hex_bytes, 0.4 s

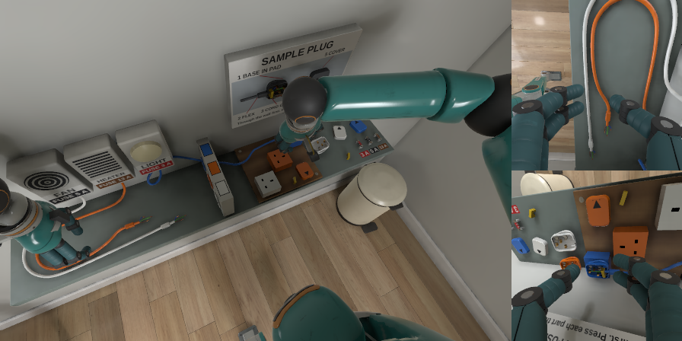R 134 513 371, 17 93 33, -90 29 -32, 39, tips 0 -29 148, 12 28 149, -12 27 149. L -346 545 119, 0 100 0, -40 0 92, 30, tips 0 24 146, 12 -23 147, -12 -23 147. Base. Camera 633, 4 88 48, 100 -5 0

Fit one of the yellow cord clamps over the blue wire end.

8008008008008008000008006917B78009717BD80097C7BD800800800800800800C28800800800800800800800800800800800800
